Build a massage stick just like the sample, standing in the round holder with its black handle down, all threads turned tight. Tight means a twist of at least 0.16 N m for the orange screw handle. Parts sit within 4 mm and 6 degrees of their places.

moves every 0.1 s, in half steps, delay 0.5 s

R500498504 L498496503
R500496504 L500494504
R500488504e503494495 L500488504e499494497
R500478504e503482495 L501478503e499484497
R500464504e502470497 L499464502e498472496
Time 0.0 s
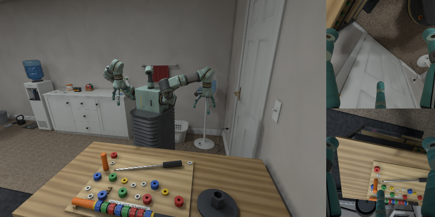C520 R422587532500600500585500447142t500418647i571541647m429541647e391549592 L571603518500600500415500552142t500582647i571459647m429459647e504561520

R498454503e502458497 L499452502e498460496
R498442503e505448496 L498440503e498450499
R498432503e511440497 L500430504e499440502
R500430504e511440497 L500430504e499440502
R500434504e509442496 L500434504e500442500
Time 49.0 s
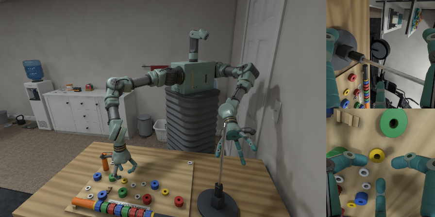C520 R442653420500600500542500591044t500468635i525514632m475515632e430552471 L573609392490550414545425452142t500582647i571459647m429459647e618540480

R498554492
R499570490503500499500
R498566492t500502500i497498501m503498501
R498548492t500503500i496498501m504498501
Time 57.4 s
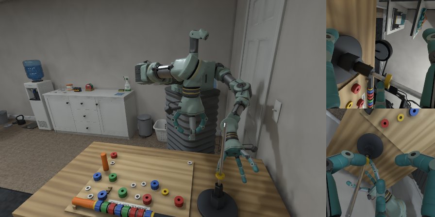C520 R519582385500600500505500600053t500466635i530517635m470517635e474533435 L573628383490550414545425451142t500582647i571459647m429459647e614569482

R431638543500504500500
R431638543500504500500
R429640542500506500500
R429638542
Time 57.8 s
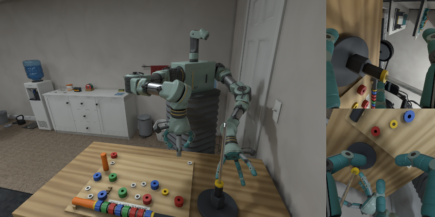C520 R510600391500600500507500600053t500466635i530517635m470517635e463541439 L573632386490550414545425451142t500582647i571459647m429459647e615572483

R429638542501504498500
R431634539
R437618533
R449596524500502500500
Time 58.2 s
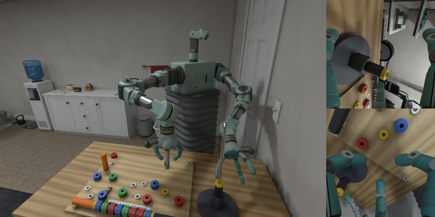C520 R497624399500600500510500600053t500466635i530517635m470517635e451552447 L573632387490550414544425451142t500582647i571459647m429459647e617571483

R465564512
hold
hold
hold
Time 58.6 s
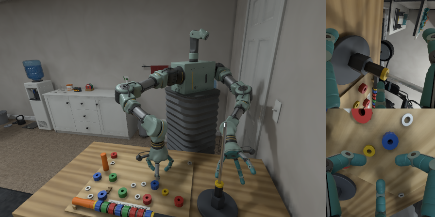C520 R488642405500600500512500599053t500466635i530517635m470517635e446557451 L573632387490550414544425451142t500582647i571459647m429459647e617571483

hold
hold
hold
R498528496
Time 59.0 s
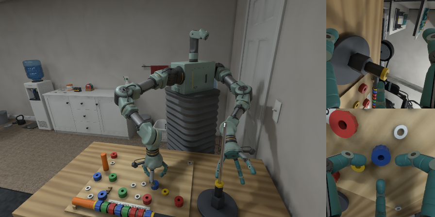C520 R483652408500600500512500599053t500466635i530517635m470517635e445560454 L573632387490550414544425451142t500582647i571459647m429459647e617571483

R499552497t500504498i496498498m504498498
R499568497t500506497i496497497m504497497
R500564496m504498498
R499548495t500502499i497498499m503498499
R499530495i495498500m505497500
R498516496i496498500
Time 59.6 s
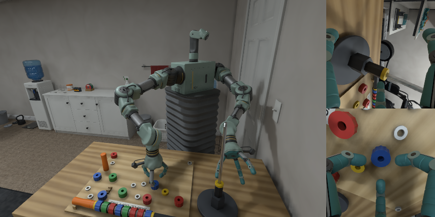C520 R483653408500600500512500599052t500466635i530517635m470517635e445560454 L573632387490550414544425451142t500582647i571459647m429459647e617571483

Rt500496501i496497500m504497500
Rt500503499i498499499m502499499
R499506495t500506498i496498497m504498497
Rt500509497i493496496m507497496
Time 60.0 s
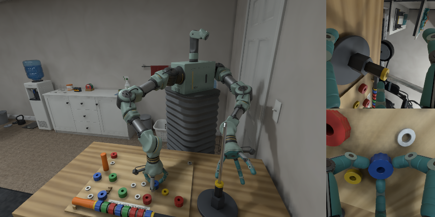C520 R483662408500600500512500599040t500471633i524514633m476514633e448565452 L573632387490551414544425451142t500582647i571459647m429459647e617571483

Ri492496495m508496495
hold
R498500496
R498482496i493495497
